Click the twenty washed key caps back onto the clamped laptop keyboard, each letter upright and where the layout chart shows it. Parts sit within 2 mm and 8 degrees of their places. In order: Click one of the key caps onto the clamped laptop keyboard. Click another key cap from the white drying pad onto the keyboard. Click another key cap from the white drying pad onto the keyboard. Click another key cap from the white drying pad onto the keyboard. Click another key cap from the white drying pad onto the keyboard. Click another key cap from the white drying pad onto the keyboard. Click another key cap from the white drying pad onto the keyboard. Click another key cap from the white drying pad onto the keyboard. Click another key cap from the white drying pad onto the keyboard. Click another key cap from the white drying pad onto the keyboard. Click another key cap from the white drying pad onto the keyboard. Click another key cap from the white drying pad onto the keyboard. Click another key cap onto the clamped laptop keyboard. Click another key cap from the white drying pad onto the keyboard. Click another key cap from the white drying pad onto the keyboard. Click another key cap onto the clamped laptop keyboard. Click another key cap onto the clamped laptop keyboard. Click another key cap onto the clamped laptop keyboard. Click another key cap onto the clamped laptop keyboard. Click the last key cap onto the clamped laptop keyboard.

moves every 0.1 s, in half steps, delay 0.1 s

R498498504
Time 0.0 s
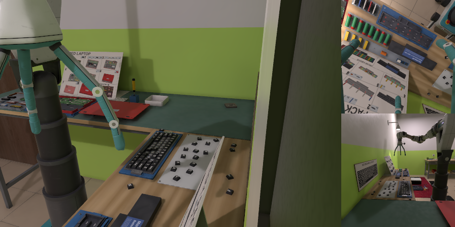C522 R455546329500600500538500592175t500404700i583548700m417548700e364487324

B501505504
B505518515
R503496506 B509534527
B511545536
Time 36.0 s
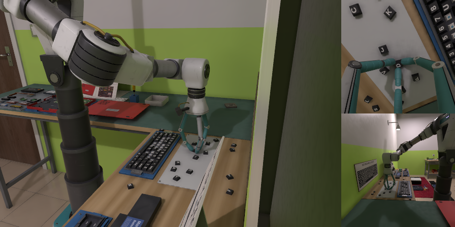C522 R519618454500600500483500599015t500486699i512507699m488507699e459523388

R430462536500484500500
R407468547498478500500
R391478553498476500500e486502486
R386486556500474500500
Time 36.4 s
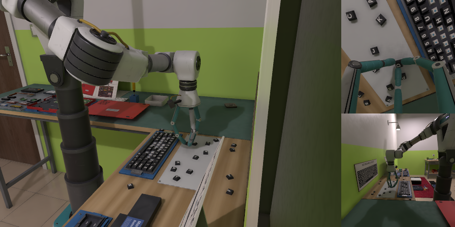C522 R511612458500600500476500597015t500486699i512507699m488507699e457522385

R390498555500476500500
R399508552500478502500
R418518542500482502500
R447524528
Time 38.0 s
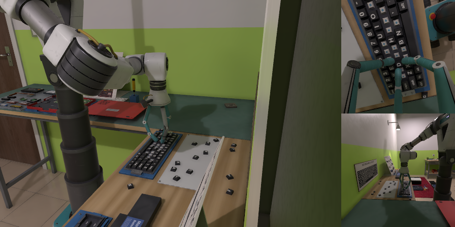C522 R486615469500600500459500591019t500484699i514508699m487508699e454527386

Rt500498500i502501500m498501500
R498496504t500503500i496498500m504498500
R497492506i496498500m504498500
R497490506i496498500m504498500
Rt500503500i496498500m504498500
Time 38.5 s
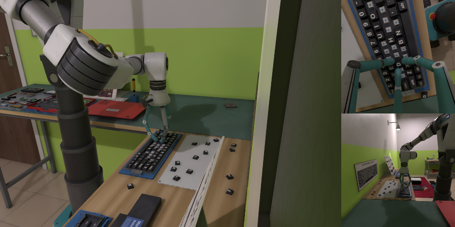C522 R486615470500600500459500591016t500485699i512507699m488507699e454527386

Rt500503500i496498500m504498500
Rt500503500i496498500m504498500
R498502502t500503500i496498500m504498500
R498508502t500503500i496498500m504498500
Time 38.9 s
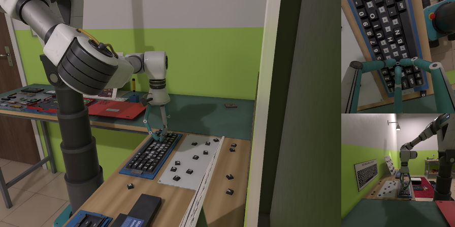C522 R486614470500600500459500591007t500489699i508505699m492505699e454527386

R498514502t500503500i496498500m504498500
R500516502t500503501i496498500m504498500
R500518500t500503501
Rt500505500
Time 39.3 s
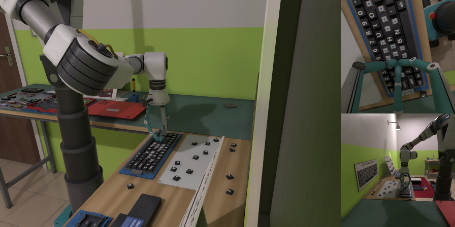C522 R486615470500600500459500591000t500492699i506502700m495502700e454528386

Rt500506498i492496497m507496497
Rt500516493i480489490m520488490
Rt500525488i468482482m531481482
Rt500526487i466481480m534480480
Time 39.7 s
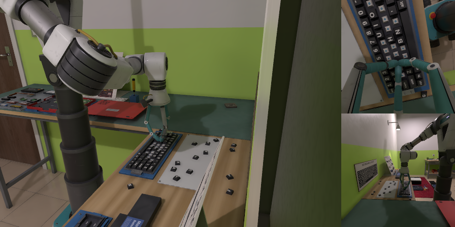C522 R487615470500600500459500591000t500495699i505502699m496503699e454528386

R496510500t500525488i467482481m533481481
R498492500t500515493i478488488m522487488
R506474499t500496499i499500498m500499498
R534466498498506500500t500483501i514509501m485508501
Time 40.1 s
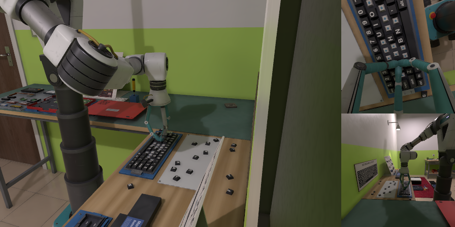C522 R487615470500600500459500591000t500495698i505502698m497503698e454528386

R572466496500514500500t500483502i515510502m483509502
R608480493500522500500t500488502m487508502
R634492492500526500500
R638502494500526500500
